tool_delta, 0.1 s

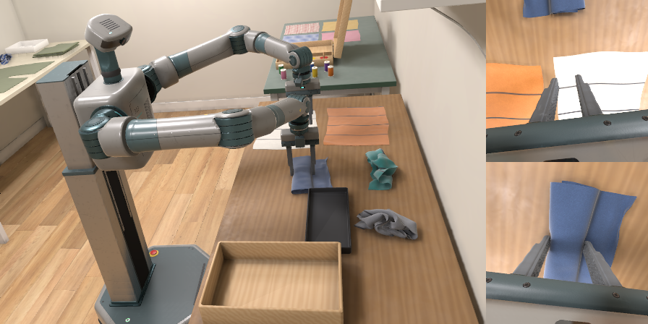R 103 879 1408, 0 100 0, 99 0 -11, 65. L 144 793 1638, 0 100 -1, -100 0 9, 33. Base. Camera 895, -7 50 86, 99 13 0

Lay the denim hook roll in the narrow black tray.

R500498500500500500499 L500500500500500500500 B500500500
